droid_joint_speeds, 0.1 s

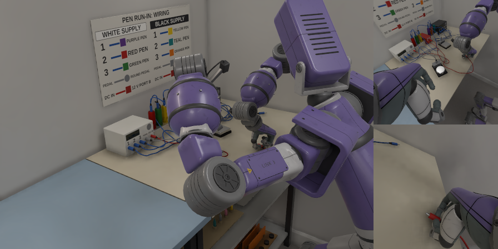R joints 148 28 -125 123 -74 95 24, 380 -173 801, 7 -3 -100, -45 -89 0, 0, tips 18 37 105, 19 56 107, 6 45 63, -10 42 56. L joints 144 81 -65 122 128 -95 30, 329 232 1052, -39 -19 -90, -82 52 25, 15, tips 17 -26 107, 17 -68 108, 6 -44 74, -10 -40 66. Torso joints 276. Base. Camera -163 971 1456, 57 -72 -40, -79 -61 -5

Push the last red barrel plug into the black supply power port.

[0.23, 0.15, 0.15, 0.04, 0.19, 0.19, -0.19, 1.00, 0.000, 0.000, 0.000, 0.000, 0.000, 0.000, 0.000, 0.000, 0.000, 0.000, 0.000, 0.000, 0.00, 0.00, 0.00, 0.00, 0.00, 0.00, 0.00, 0.84, 0.000, 0.000, 0.000, 0.000, 0.000, 0.000, 0.000, 0.000, 0.000, 0.000, 0.000, 0.000, 0.000, 0.000, 0.000, 0.00]
